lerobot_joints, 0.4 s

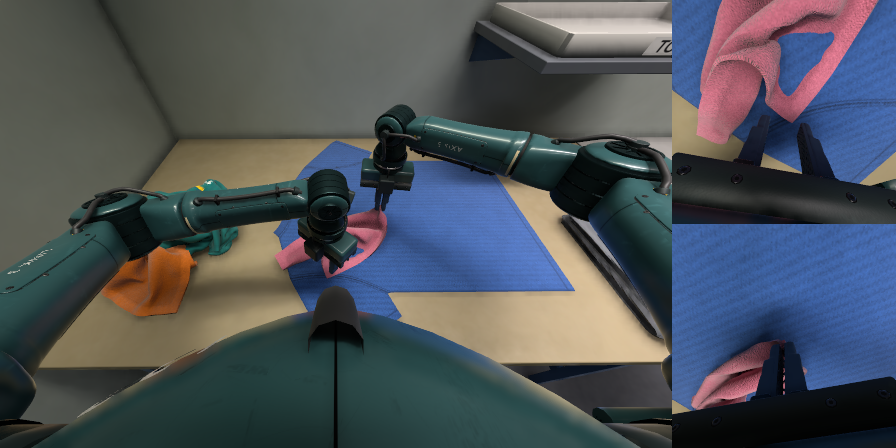R joints 80 24 -89 76 -98 85 -119, 534 -113 876, -1 -1 -100, -14 -99 1, 4. L joints 66 18 -83 106 65 -98 43, 382 22 854, 5 5 -100, -65 -75 -7, 34. Torso joints 386. Base. Head 0 50. Camera 106 0 1310, 64 0 -77, 0 -100 0
{"right_j1.pos": 80.5, "right_j2.pos": 23.9, "right_j3.pos": -89.3, "right_j4.pos": 76.0, "right_j5.pos": -97.6, "right_j6.pos": 85.3, "right_j7.pos": -119.5, "right_grip.pos": 4, "left_j1.pos": 66.0, "left_j2.pos": 18.4, "left_j3.pos": -82.9, "left_j4.pos": 105.6, "left_j5.pos": 64.7, "left_j6.pos": -97.7, "left_j7.pos": 43.4, "left_grip.pos": 31, "t1.pos": 386.5, "forward.pos": 0.0, "left.pos": 0.0, "turn_left.pos": 0.0, "pan.pos": 0.0, "tilt.pos": 50.0}

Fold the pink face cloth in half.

{"right_j1.pos": 80.5, "right_j2.pos": 23.9, "right_j3.pos": -89.3, "right_j4.pos": 76.0, "right_j5.pos": -97.6, "right_j6.pos": 85.3, "right_j7.pos": -119.4, "right_grip.pos": 0, "left_j1.pos": 67.8, "left_j2.pos": 17.9, "left_j3.pos": -85.6, "left_j4.pos": 104.4, "left_j5.pos": 65.3, "left_j6.pos": -94.6, "left_j7.pos": 31.3, "left_grip.pos": 31, "t1.pos": 386.5, "forward.pos": -0.1, "left.pos": -0.1, "turn_left.pos": 0.0, "pan.pos": 0.0, "tilt.pos": 49.9}
